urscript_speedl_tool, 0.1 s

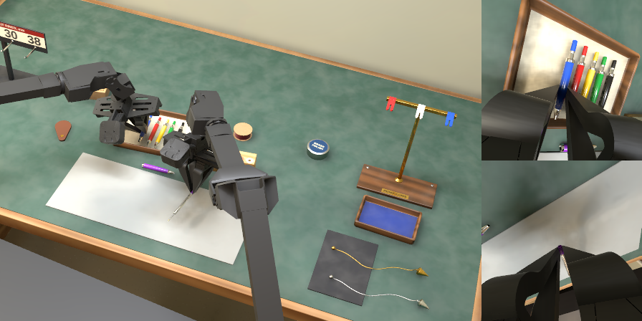R -31 1174 1058, -10 96 -28, 85 -6 -52, 5. L -155 1199 1252, 31 93 18, 94 -27 -21, 9. Camera 1220, 4 72 70, 100 -6 0

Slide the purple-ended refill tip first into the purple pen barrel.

speedl(in_tool([-0.054, -0.031, -0.023, 0.30, 0.31, 1.53]), a=5) # right
rq_move(254) # right
speedl(in_tool([-0.002, -0.005, 0.014, 0.00, 0.00, 0.00]), a=5) # left
rq_move(234) # left
